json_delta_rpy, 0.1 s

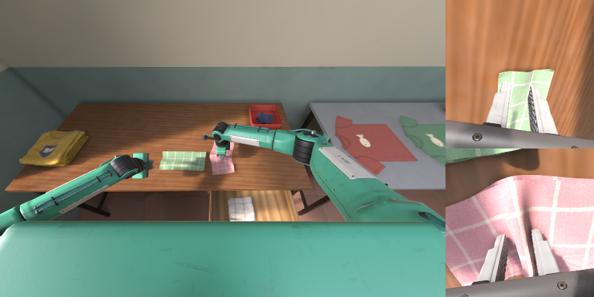R 604 8 799, 0 0 -100, 100 -3 0, 30. L 506 367 865, 53 0 -85, 85 0 53, 22. Base. Head 0 54. Camera 128 2 1538, 58 0 -81, 0 -100 0

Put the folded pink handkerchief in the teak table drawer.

{"right": {"position": {"x": 0.1, "y": -0.2, "z": -0.5}, "rotation": {"roll": 0.3, "pitch": 0.1, "yaw": 0.0}, "grip": 0.19}}
